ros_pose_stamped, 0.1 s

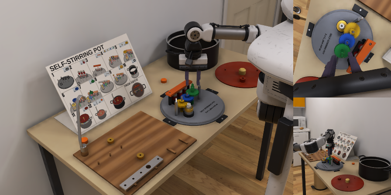R 645 -41 123, -1 0 -100, 68 73 0, 33. Base. Camera -193 831 835, 67 -50 -54, -63 -78 -6
pose: {position: {x: 0.6452, y: -0.0413, z: 0.1233}, orientation: {x: -0.366, y: -0.930, z: 0.001, w: 0.002}}
gripper: {position: 0.0335}
base: {forward: 0.0000, left: 0.0000, turn_left: 0.000}

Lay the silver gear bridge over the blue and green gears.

pose: {position: {x: 0.6413, y: -0.0315, z: 0.1446}, orientation: {x: -0.314, y: -0.949, z: 0.002, w: 0.002}}
gripper: {position: 0.0438}
base: {forward: 0.0000, left: -0.0001, turn_left: 0.000}
